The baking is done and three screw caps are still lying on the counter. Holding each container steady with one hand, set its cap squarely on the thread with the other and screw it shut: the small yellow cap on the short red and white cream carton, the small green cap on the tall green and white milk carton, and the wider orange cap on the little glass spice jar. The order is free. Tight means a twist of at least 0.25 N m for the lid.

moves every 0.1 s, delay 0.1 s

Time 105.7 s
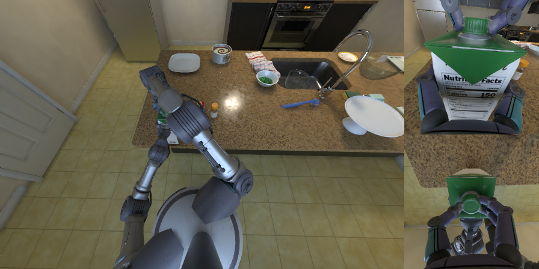C560 R458615346500600500600500491018t500484595i508514596m492512596e489570300 L458629345506510599600500494060t500536596i508465597m492465597e435645254

hold
hold
R500499500500507500500
R500499500500512500500
R500499500500509501500
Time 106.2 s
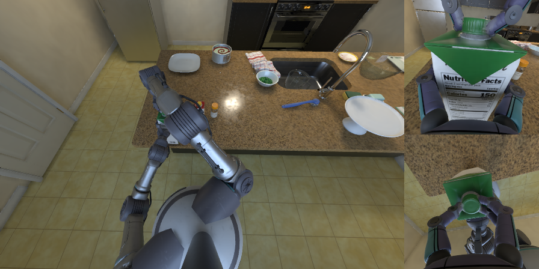C560 R458615346500600500597500476018t500484595i508513596m492513596e488570299 L458629345506510599600500494060t500536596i508465597m492465597e435645254

R500500500500504501500
hold
hold
hold
hold
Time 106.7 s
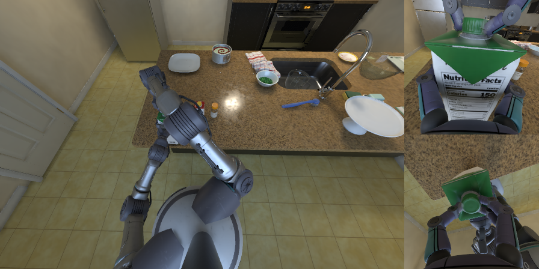C560 R458615346500600500596500471018t500484595i508514596m492512596e488570299 L458629345506510599600500494060t500536596i508465597m492465597e435645254

hold
hold
R500500500500512500500
R500500500500521500500
R500500500500516500500
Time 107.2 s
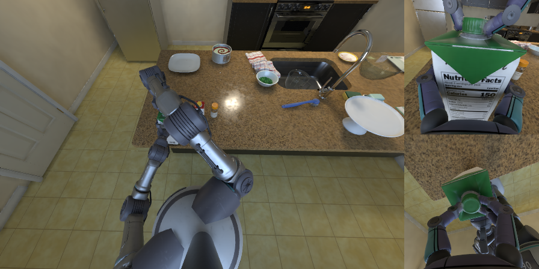C560 R458615346500600500592500461018t500484595i508514596m492512596e487570299 L458629345506510599600500494060t500536596i508465597m492465597e435645254

hold
hold
R500500500500506500500
R500500500500509501500
R500500501500507501500
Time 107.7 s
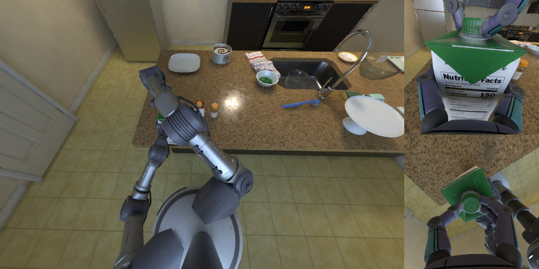C560 R458615346500600500586500449018t500484595i508514596m492512596e487570299 L458629345507510599600500493060t500536596i508465597m492465597e435645254

hold
hold
hold
R500500500501506500500
R500500500501510500500
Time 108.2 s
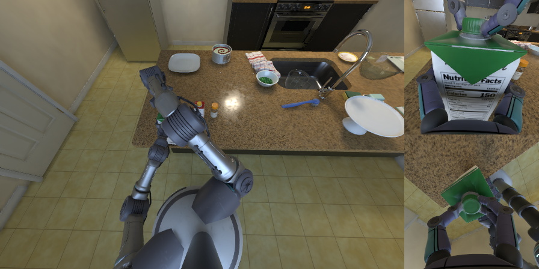C560 R458615346500600500583500445018t500484595i508513596m492513596e487571299 L458629345506510599600500494060t500536596i508465597m492465597e435645254

R499500500500507500500
hold
R500500500
hold
hold
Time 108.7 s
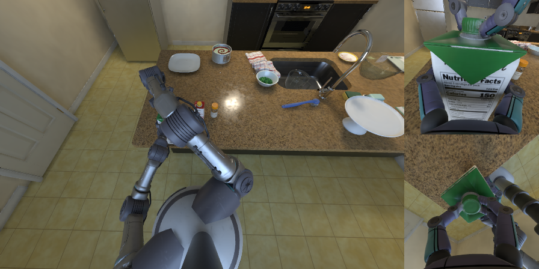C560 R458615346500600500579500439018t500484595i508513596m492513596e486571298 L457629345507510599600500493060t500536596i508465597m492465597e435645254

R500500500500506501500
R500500500500510501500
hold
R500500500500503500500
hold
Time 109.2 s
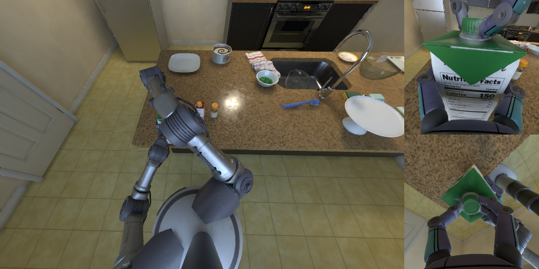C560 R458615346500600500574500433018t500484595i508513596m492513596e486571298 L458629345507510599600500493060t500536596i508465597m492465597e435645254

hold
R499500500500501500500t500527484i500478488m500478489 Lt500476498i500519498m500519499
Rt500510496i500492497m500492497 Lt500492500i500507500m500507500
Rt500499500i500500501m500499500 Lt500501500i500499500m500499500
Ri500501500m500499500
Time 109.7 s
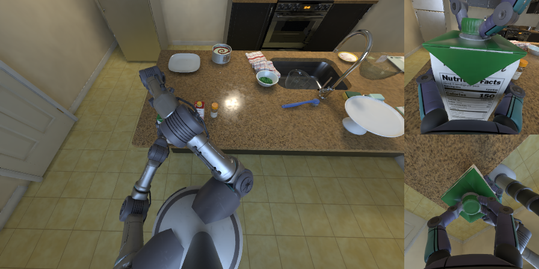C560 R458615346500600500574500433020t500483595i508513596m492514596e486571298 L457629345507510599600500493062t500537596i508464597m492464597e435645254

Rt500499500m500499500
Ri500501500m500499500 Lt500500501i500500501m500500501
Rt500498500i500503500m500502500 Lt500502500i500498500m500498500
Rt500493500i500509500m500508500 Lt500506500i500494500m500494500
Rt500492500i500512500m500510500 Lt500510499i500491500m500492500
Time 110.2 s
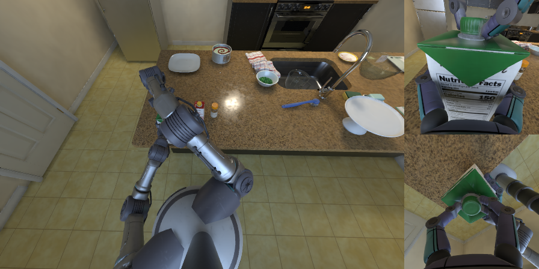C560 R457615346500600500574500432025t500480595i508516596m492517596e486571298 L457629345506510599600500494068t500540596i508461597m492461597e435645254

Rt500495501i500509500m500509500 Lt500510500i500490500m500490500
Rm500506500 Li500494500
Ri500501500m500502500
Ri500499500m500499500
Rm500498500
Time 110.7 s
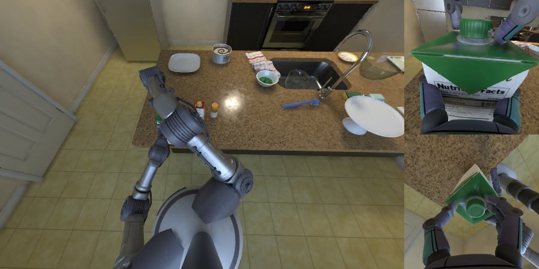C560 R457616346500600500573500432041t500474596i508526596m492527597e486571298 L458629345506510599600500494083t500552595i508451597m492450597e435645254

R500499500m500498500 Lt500498501
R501494500501500500500
R501487499502500501500m500499500 L499500500t500497501
R503479496504500504500 L499499495t500497501
R506474494506500506500 L499498488t500497501
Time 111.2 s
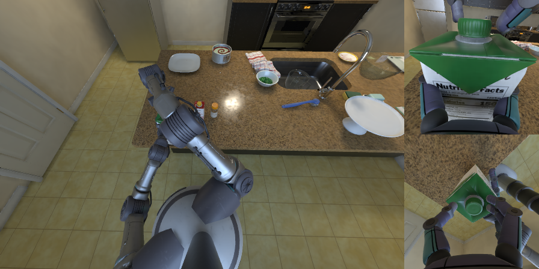C560 R458612346499600502573502432040t500474596i508525596m492525597e487568296 L457629344506510599600500494083t500551596i508450597m492450597e435646254

R508473491509500509500 L499497479
R509475490511500510500e517478472 L499497471
R507481491509500508500 L498497467
R505488494506500505500 L498497468t500501500e491511481
R503495498 L499497476e495509486
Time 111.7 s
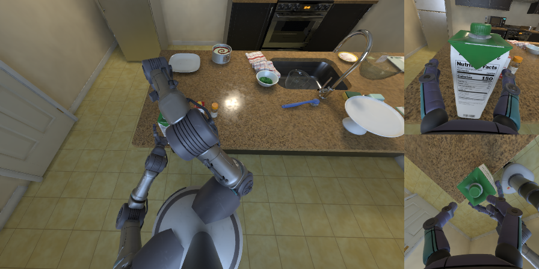C560 R461599342484597518572524434040t500474596i508525596m492525597e494560284 L457628331506510599600500494083t500549596i508451597m492450597e429651245

R501498500501500501500 L500498484
L500499492
hold
hold
hold
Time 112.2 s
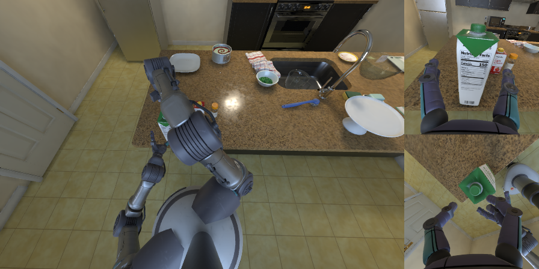C560 R462599341482596519571526435040t500474596i508525596m492525597e495559283 L456627325506510599600500494083t500550596i508451597m492450597e429653243

hold
hold
hold
hold
hold
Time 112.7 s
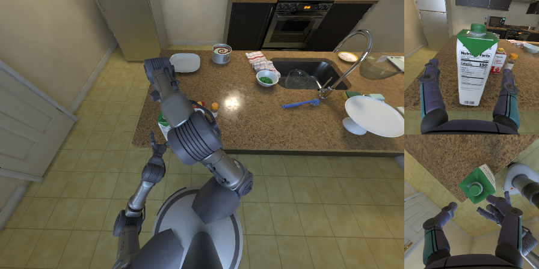C560 R462599341482597519571526435040t500474596i508525596m492525597e495559283 L456627325506510599600500494083t500550596i508451597m492450597e429652243

hold
hold
hold
hold
hold
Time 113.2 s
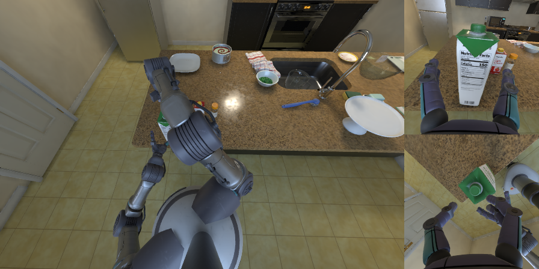C560 R462599341482597519571526435040t500474596i508525596m492525597e495559283 L456627325506510599600500494083t500550596i508451597m492450597e429652243

hold
hold
hold
hold
hold
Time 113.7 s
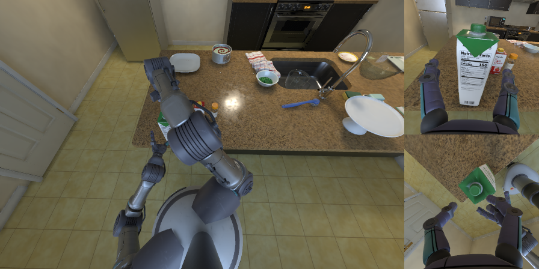C560 R462599341482597519571526435040t500474596i508525596m492525597e495559283 L456627325506510599600500494083t500550596i508451597m492450597e429652243

done
